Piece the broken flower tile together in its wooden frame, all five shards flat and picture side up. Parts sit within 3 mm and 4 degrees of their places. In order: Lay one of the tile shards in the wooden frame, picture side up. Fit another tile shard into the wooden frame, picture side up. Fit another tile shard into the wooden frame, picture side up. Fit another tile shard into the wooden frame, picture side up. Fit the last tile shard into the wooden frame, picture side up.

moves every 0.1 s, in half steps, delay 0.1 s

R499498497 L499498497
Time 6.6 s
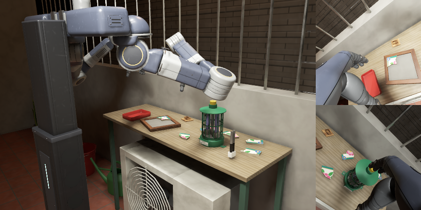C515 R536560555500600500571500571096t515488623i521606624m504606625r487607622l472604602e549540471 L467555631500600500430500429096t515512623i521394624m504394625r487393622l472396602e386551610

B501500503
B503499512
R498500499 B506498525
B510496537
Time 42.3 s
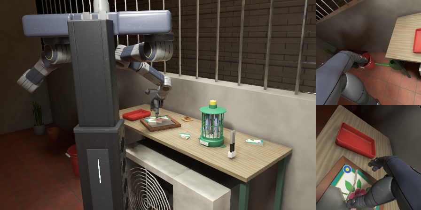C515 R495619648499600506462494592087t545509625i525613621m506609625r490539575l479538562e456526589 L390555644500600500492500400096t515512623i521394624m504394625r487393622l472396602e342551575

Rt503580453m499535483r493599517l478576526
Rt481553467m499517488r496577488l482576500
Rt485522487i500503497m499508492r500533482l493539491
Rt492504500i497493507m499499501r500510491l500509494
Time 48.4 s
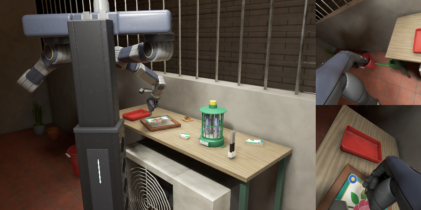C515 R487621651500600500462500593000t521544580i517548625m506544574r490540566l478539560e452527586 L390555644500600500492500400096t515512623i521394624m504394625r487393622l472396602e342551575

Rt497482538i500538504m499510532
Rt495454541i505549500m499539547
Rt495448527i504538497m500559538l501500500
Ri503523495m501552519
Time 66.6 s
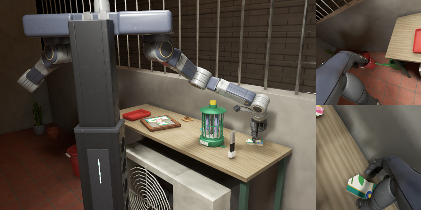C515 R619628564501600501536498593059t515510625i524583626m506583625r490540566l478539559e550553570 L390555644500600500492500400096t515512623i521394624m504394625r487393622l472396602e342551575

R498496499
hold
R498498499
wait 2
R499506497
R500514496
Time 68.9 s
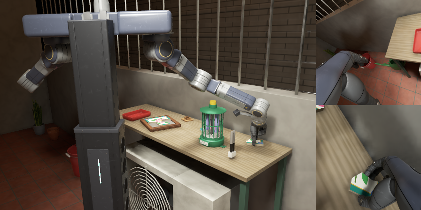C515 R619634563500600501536499593043t515517624i524575625m506575625r490540564l479539557e550556568 L390555644500600500492500400096t515512623i521394624m504394625r487393622l472396602e342551576

R498488499i499493499r500500497
R500470500r500500497l500500498
R499454497t501515498i500492499r500500497l500500498e501478519
R499450497
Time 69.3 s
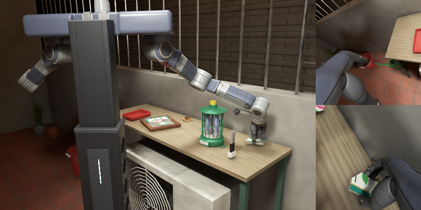C515 R619631564500600501536499593042t515518624i523575625m506574625r491540561l479540554e549555569 L390555644500600500492500400096t515512623i521394624m504394625r487393622l472396602e342551576

R498456499r500501497l500501498
R498474499
hold
Rr499501499l500501499
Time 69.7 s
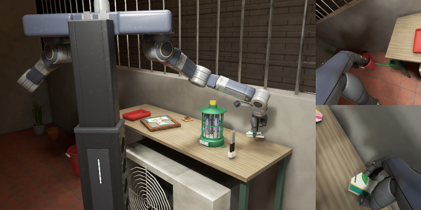C515 R619623564501600501536498593042t515517624i524575625m506574625r491541557l479541552e550551572 L390555644500600500492500400096t515512623i521394624m504394625r487393622l472396602e342551575

R499498497
hold
Rr500502499
R498484499
R498460499
R494430506500502500500
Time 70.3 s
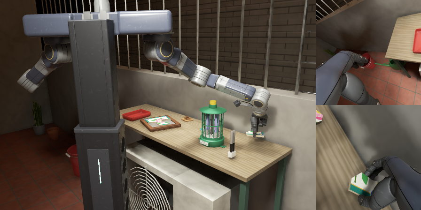C515 R619621563501600501536498593042t515517624i524575625m506574625r490543556l478542551e550551573 L390555644500600500492500400096t515512623i521394624m504394625r487393622l472396602e342551575

R490402515500504500500e489460540
R479392530500506500500e478452552
R465398547500510500500e456456563
R450418566502512501500e434468566
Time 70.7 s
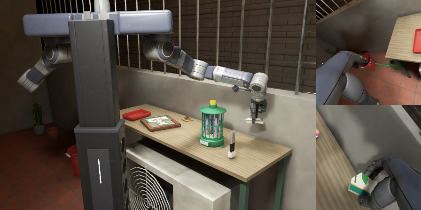C515 R616602567501600501538498592042t515517624i524575625m506574625r490543556l478542551e547543581 L390555644500600500492500400096t515512623i521394624m504394625r487393622l472396602e342551575

R437444582502516501500e410476567
R429470591500518500500e390484563
R424490593501520498500e378488551
R420496591503520499500e369490539
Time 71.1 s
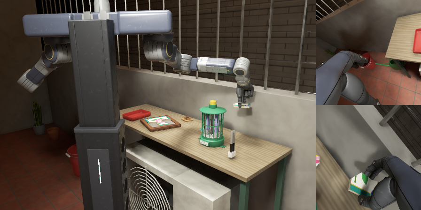C515 R604589585501600502549498587042t515517624i524575625m506574625r490543556l478542551e528538596 L390555644500600500492500400096t515512623i521394624m504394625r487393622l472396602e342551575

R416498586503520499500e363490525
R412500581500520500500e359488511
R406500578500520500500e358484497
R402498574501520498500e358476483
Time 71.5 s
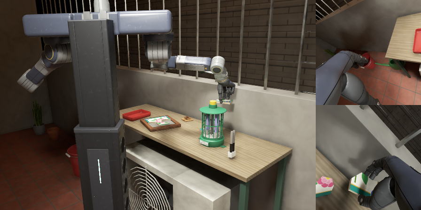C515 R585589605502600503562497578042t515517624i524575625m506574625r490543556l478542551e498535602 L390555644500600500492500400096t515512623i521394624m504394625r487393622l472396602e342551575

R397498566501520498500e363470470
R391498556501522498500e368462457
R387498547501522498500e379452447
R385498539501522498500e388440438
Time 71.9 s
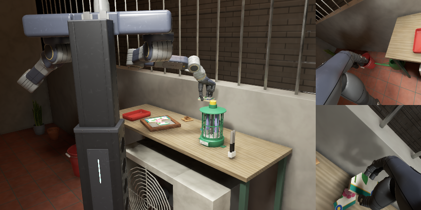C515 R562589620504600503574495567042t515517624i524575625m506574625r490543556l478542551e467529596 L390555644500600500492500400096t515512623i521394624m504394625r487393622l472396602e342551575

R383498529501522498500e406432434
R387498522503520499500e422432434
R395498517503518499500e438452434 Le502500501
R397500512500516500500e440496426
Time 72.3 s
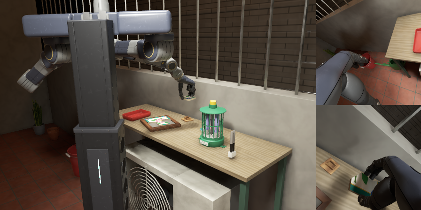C515 R533589628506600503585493552042t515517624i524575625m506574625r490543556l478542551e442513578 L390555644500600500492500400096t515512623i521394624m504394625r487393622l472396602e342551575

R391504506500518500500e442540411
R387508502501522498500e450562404
R389526498501520498500e469568416
R400550495501518498500e486570435
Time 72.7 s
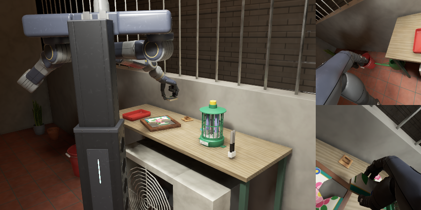C515 R511590630507600503590493542042t515517624i524575625m506574625r490543556l478542551e433520562 L390555644500600500492500400096t515512623i521394624m504394625r487393622l472396602e342551575

R422578496500516500500e500568459
R445600497502510501500e512568482
R467610498501506503500e519566495
R483602498e523560504
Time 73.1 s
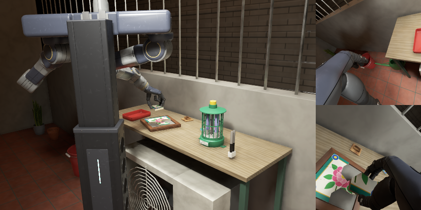C515 R493607629509600502594491532042t515517624i524575625m506574625r490543556l478542551e431536551 L390555644500600500492500400096t515512623i521394624m504394625r487393622l472396602e342551576

R495574497e519540506
R498542499e513524505
R501516498e507512504
R501502498500500500500t502515498m499494499e503502504
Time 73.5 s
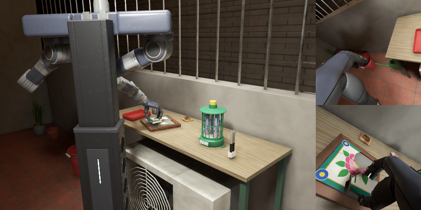C515 R490624629508600502595492531042t515517624i524575625m506574625r490543556l478542551e436546551 L390555644500600500492500400096t515512623i521394624m504394625r487393622l472396602e342551576

hold
hold
hold
hold
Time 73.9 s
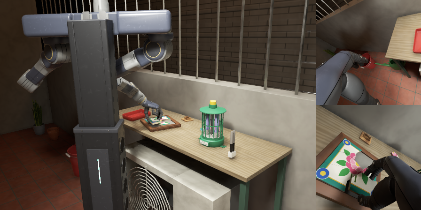C515 R490624629508600502595492531042t516518625i524575625m506574625r490543556l478542551e436546551 L390555644500600500492500400096t515512623i521394624m504394625r487393622l472396602e342551576

R505498498
hold
R504498497
hold
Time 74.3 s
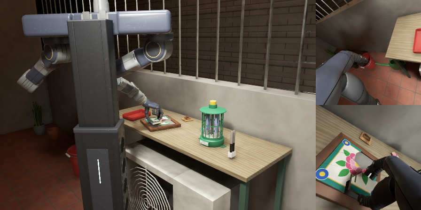C515 R491624629508600502595492531042t516518625i524575625m506574625r490543556l478542551e436546551 L390555644500600500492500400096t515512623i521394624m504394625r487393622l472396602e342551576

hold
R501500498
R497506496502500501500
R496510495
R497512496
R501514498500498500500
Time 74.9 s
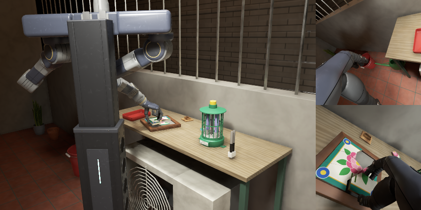C515 R490626629508600502595492531042t516518625i524575625m506574625r490543556l478542551e436547550 L390555644500600500492500400096t515512623i521394624m504394625r487393622l472396602e342551576

R501510498
R501506498t500511498i499494499m500495499
R501504498t500504500i500498500m500498500
Rt500499500i500501500m500501500
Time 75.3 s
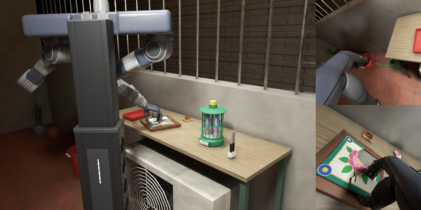C515 R490628629508600502595492532042t516517625i524575625m506574625r490543556l478542551e437548550 L390555644500600500492500400096t515512623i521394624m504394625r487393622l472396602e342551576

Rt500498500i500502500m500502500
Rt500496500i500503500m500503500
Rt500495500i500503500m500504500
Ri500503500
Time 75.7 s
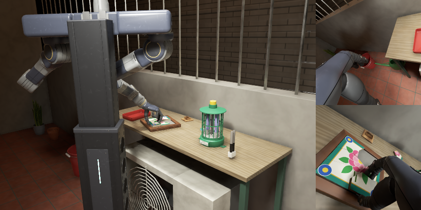C515 R490628629508600502595492532046t516517624i524578626m506577626r490543556l478542551e437548550 L390555644500600500492500400096t515512623i521394624m504394625r487393622l472396602e342551576

Rt501494500
Rt501494500i500501500
Rt501494500
Rt500494501
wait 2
Rt500495500
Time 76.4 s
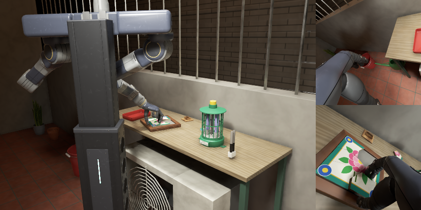C515 R490628629507600502595492532054t516512625i524581626m506580626r490543556l478542551e437548551 L390555644500600500492500400096t515512623i521394624m504394625r487393622l472396602e342551576

hold
R502500496t500495499i500501500m500502500r500499502l500499501
R502490496t499496499r500497503l501497503
R502474496r500498506l500498505
R501460498t499503500r500499504e487474502
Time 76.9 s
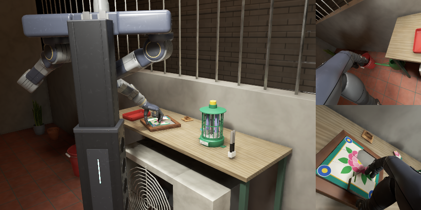C515 R490626629508600502595492531059t516507624i524581626m506582626r490541558l479540553e437548550 L390555644500600500492500400096t515512623i521394624m504394625r487393622l472396602e342551576

R499458497t500504500l500500502
R502474496r500500502l501500502
R501490498t500503500
Rr500500502
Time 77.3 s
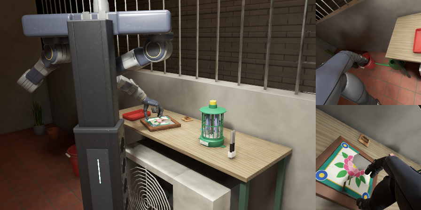C515 R490620629508600502595492532056t515511624i524581626m506582626r490541563l479539557e434543550 L390555644500600500492500400096t515512623i521394624m504394625r487393622l472396602e342551576

Rr500500502l500500502
hold
Rt516508501i500510499m500504501r500500502
Rt541528494i501529494m500516501r500499516l501498505
Rt553551478i502549482m500543497r496523548l497506528
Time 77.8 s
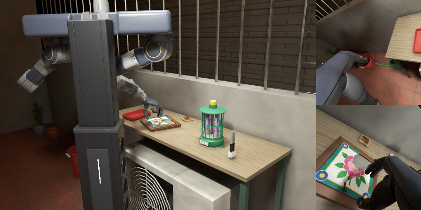C515 R490620629508600502595492532055t523515625i524587625m506584626r490540565l479539559e434543550 L390555644500600500492500400096t515512623i521394624m504394625r487393622l472396602e342551576

Rt539568461i502549474m499557484r491574550l487541545
Rt499570454i501533478m498548480r491604515l476575527
Rt485547467r496583487l482575500
Rt488519487m499510491r501531486l493541489
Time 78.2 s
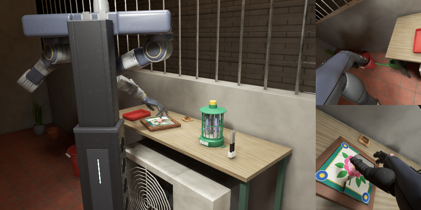C515 R490620629508600502595492531042t574581590i526638602m505639615r482604621l463572605e434543550 L390555644500600500492500400096t515512623i521394624m504394625r487393622l472396602e342551576

Rt497500501i497490510m500499501r502503497l500511493
Rt498485510i491462526m499458518r501478514l501495504
Rt489472513i490430528m500411504r504429510l508463512
Rt477460507i494420516m502405468r506407476l517430493
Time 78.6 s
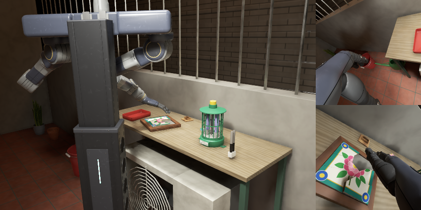C515 R490620629508600502595492532014t557594584i520621617m504625621r483627612l459612595e434543550 L390555644500600500492500400096t515512623i521394624m504394625r487393622l472396602e342551576

Rt468458496i499445503m503440452r506427451l517432466
Rt474468492i501473497m502479462r503470452l507460457
Rt486483494l505490473
Rt493493498i500498499m500498495r500500493l504500493
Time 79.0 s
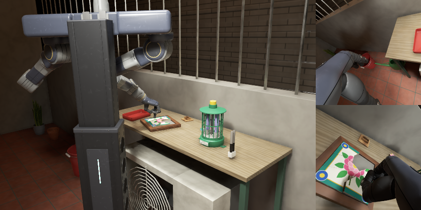C515 R490620629508600502595492532000t529552585i516555626m506545580r490541573l474538570e434543550 L390555644500600500492500400096t515512623i521394624m504394625r487393622l472396602e342551576

R503500499t497498499i500497499m500500498l501500496
R505500507501494503500t498498499i501496499
R508500518499488506500
R511504534495478509500i500499500
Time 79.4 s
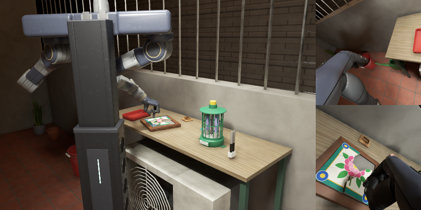C515 R490620630507600503594493533000t522545581i517549625m506544575r490541566l477538560e434543551 L390555644500600500492500400096t515512623i521394624m504394625r487393622l472396602e342551576

R512512545494470511500e512476557
R511516534498478508500
R506518515500490504500
R502520501
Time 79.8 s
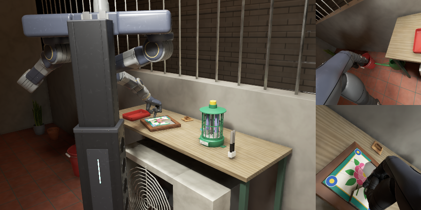C515 R492622638500600500587500549000t521544581i517548624m506544574r490541566l477538559e436539560 L390555644500600500492500400096t515512623i521394624m504394625r487393622l472396602e342551576

R502520496
R502516496
R501512498
R500506496
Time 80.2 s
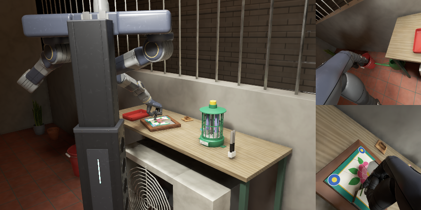C515 R492626638500600500587500550000t521544581i517548624m506544574r490541566l477538559e438542561 L390555644500600500492500400096t515512623i521394624m504394625r487393622l472396602e342551576

R500500491
R499498490
hold
hold
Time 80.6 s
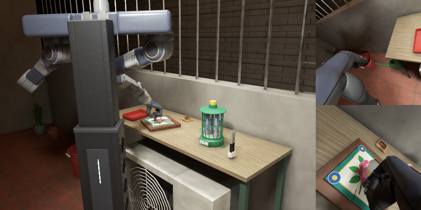C515 R492627638500600500587500550000t521544581i517548624m506544574r490541566l477538559e438543560 L390555644500600500492500400096t515512623i521394624m504394625r487393622l472396602e342551576

hold
R504500502
R505496503
R504474502
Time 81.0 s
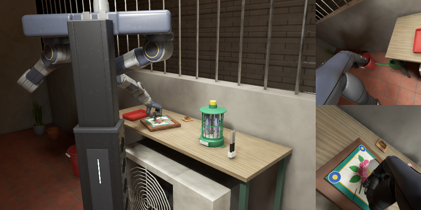C515 R492627638500600500587500550000t521544581i517548624m506544574r490541566l477538559e438543560 L390555644500600500492500400096t515512623i521394624m504394625r487393622l472396602e342551576

R501454498e488468505
R502466496e491474504
hold
hold
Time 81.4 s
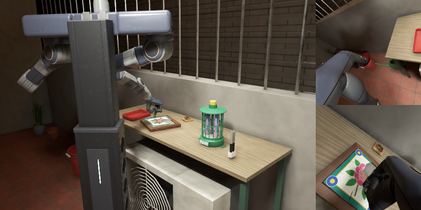C515 R492621638500600500587500550000t521544581i517548624m506544574r490541566l477538559e436538560 L390555644500600500492500400096t515512623i521394624m504394625r487393622l472396602e342551576

R501500498
hold
Rt499500507i499509502m500500504
Rt498492529i500527505m499503520
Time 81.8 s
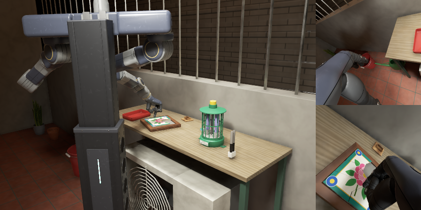C515 R492621638500600500587500550000t521544581i517548625m506544575r490541566l477538559e436538560 L390555644500600500492500400096t515512623i521394624m504394625r487393622l472396602e342551576

Rt495467543i501545503m499523542l501501500
Rt495449535i504543499m500555545
Rt496454516i505528497m501553530
Rt498471500
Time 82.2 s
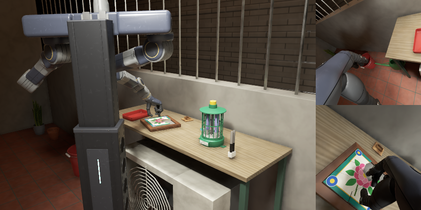C515 R492621638500600500587500550062t516507626i519591628m505577623r490541566l478539559e436538560 L390555644500600500492500400096t515512623i521394624m504394625r487393622l472396602e342551576

Rt499488497i504512497m501517500
Rm500509500
hold
Rm500503500
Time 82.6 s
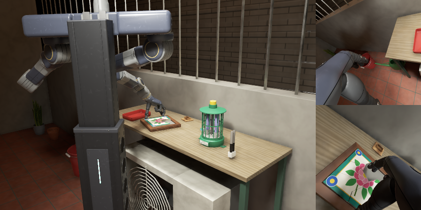C515 R492621638500600500587500550096t515489623i523604625m506605626r490541566l478539559e436538560 L390555644500600500492500400096t515512623i521394624m504394625r487393622l472396602e342551576

R511498497500502500500
R531498490500504500500
R558500482500508500500
R583500473500512500500e515490536
